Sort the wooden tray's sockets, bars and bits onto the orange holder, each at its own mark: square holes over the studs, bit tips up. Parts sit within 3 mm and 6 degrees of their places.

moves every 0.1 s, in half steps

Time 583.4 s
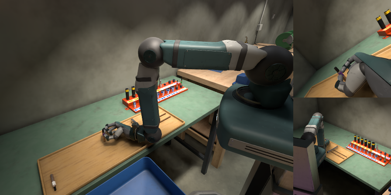C529 R445623389410518461460499592005t518532607i519559608m506545564e504529383

Rt500494500i499509499m500499506
Rt499497499m500500506
Ri499501500m500500506
Rm500500504
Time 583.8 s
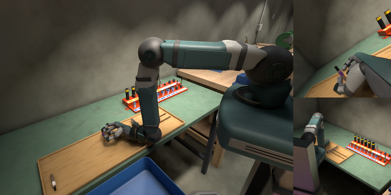C529 R445623389410518461460499592012t517528606i517567608m506544572e504529383

Rm500500503
hold
Rm500500501
hold
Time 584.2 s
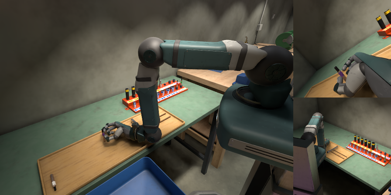C529 R445623389410518461460499592012t517528606i517566608m506544574e504529383

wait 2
Ri500500501
Rt501497505i499505508
Rt501485515i498519516
Rt500471517i498532514
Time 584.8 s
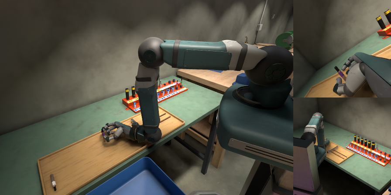C529 R445623389410518461460499592021t518523613i516574618m506544574e504529383

Rt498467511i500531506
Rt498476503
Rt498489499
Rt499495499
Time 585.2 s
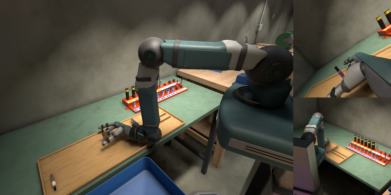C529 R445623389410518461460499592071t516488623i516605624m506544574e504529383

hold
hold
R502480500t499505501i499494501
R502460500t499514502i499482502
R500444500505500495500t500514501
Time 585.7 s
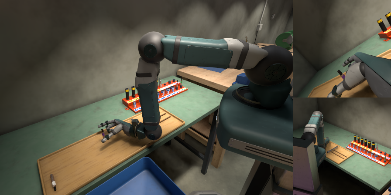C529 R446618389410518461460499592058t514496624i515593626m506544574e504525383

R500440502511498487500t500511500i500487500
R500452502516498480500i500490500
R500468500518496478500i500489500
R500480500518494478500t500502498i500488500
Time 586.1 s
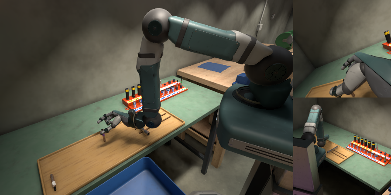C529 R446610389414535462458495590042t515504624i515579626m506544574e508509383

R500484500518494478500t500510500i500488500
R502488502518494478500t500512500i500494500
R502490502518492478500t500512500i500494500
R500492502519492475500t500510500i500496500
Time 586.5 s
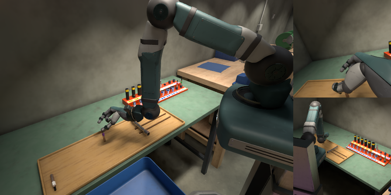C529 R447608390423553464452490587024t515517624i515569626m506544574e512499382

R498492502519490473500t500510500
R500492500521488473500t501500500i500496499
R500492500521486473500t501504499i501493498m500500498
R498492502519486473500t500501500i500499500m500500501
